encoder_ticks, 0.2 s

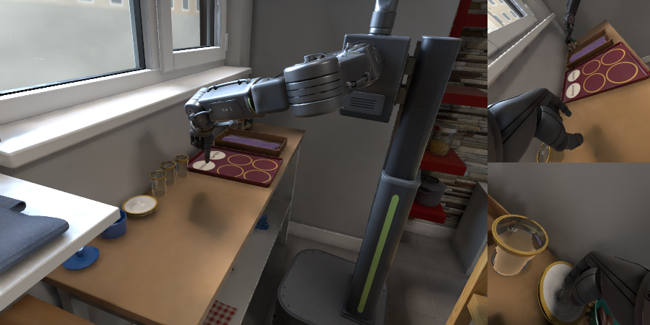R joints 76 39 -112 59 77 -23 28, 656 -299 25, 0 -1 -100, 99 14 0, 5, tips 13 28 104, 13 54 106, 5 37 62, -8 34 55, -18 33 50. L joints 60 91 -78 107 115 -45 -51, 420 380 151, 0 -1 -100, -62 79 0, 21, tips 13 -16 105, 13 -63 106, 5 -37 63, -8 -34 55, -18 -33 50. Torso joints 746. Base. Camera -35 1045 514, 40 -81 -43, -88 -47 5
2915,2490,770,2715,2928,1791,2365,5,13,28,104,13,54,106,5,37,62,-8,34,55,-18,33,50,2735,3080,1155,3265,3351,1539,1468,21,13,-16,105,13,-63,106,5,-37,63,-8,-34,55,-18,-33,50,746,0,0,2048

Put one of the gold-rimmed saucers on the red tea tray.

2921,2523,761,2777,2852,1789,2443,7,12,26,105,12,53,106,5,37,62,-8,34,55,-17,33,50,2735,3080,1156,3265,3351,1539,1469,21,13,-16,105,13,-63,106,5,-37,62,-8,-34,55,-17,-33,50,745,0,0,2048
